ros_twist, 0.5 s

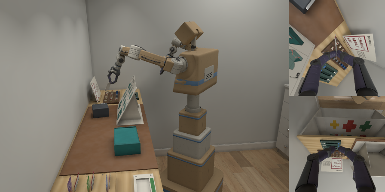R 372 -88 242, 36 30 -88, -64 77 0, 6, tips 0 -12 146, 0 11 147. L 596 349 221, 49 5 -87, 87 8 49, 0, tips 0 5 144, 0 -6 144. Base. Camera -751 1713 693, 56 -77 -30, -81 -58 -3

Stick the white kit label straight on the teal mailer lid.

right_twist: {linear: {x: 0.000, y: 0.000, z: 0.000}, angular: {x: 0.00, y: 0.00, z: 0.00}}
right_gripper: {position: 0.006}
right_thumb: {thumb_x: 0.000, thumb_y: 0.000, thumb_z: 0.000}
right_index: {index_x: 0.000, index_y: 0.000, index_z: 0.000}
left_twist: {linear: {x: 0.001, y: -0.096, z: 0.012}, angular: {x: 0.01, y: -0.09, z: -0.47}}
left_gripper: {position: 0.000}
left_thumb: {thumb_x: 0.000, thumb_y: 0.022, thumb_z: 0.018}
left_index: {index_x: 0.000, index_y: -0.032, index_z: 0.026}
cmd_vel: {linear: {x: 0.000, y: 0.000}, angular: {z: 0.000}}
